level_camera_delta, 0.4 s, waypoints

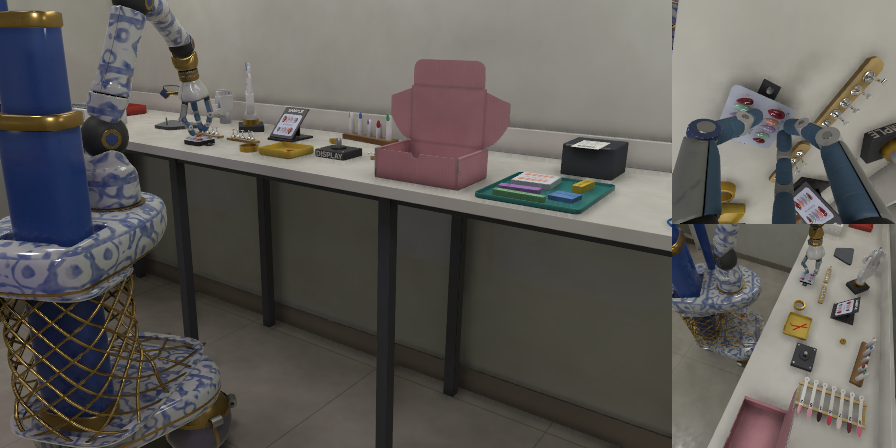R -418 308 1967, 13 98 16, 60 -20 77, 19, tips 0 -36 146, 7 4 147, -7 4 147. Base. Camera 1153, 0 30 95, 100 1 0

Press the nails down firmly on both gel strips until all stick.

R494500491500500500499t500501500i499500500m500500500
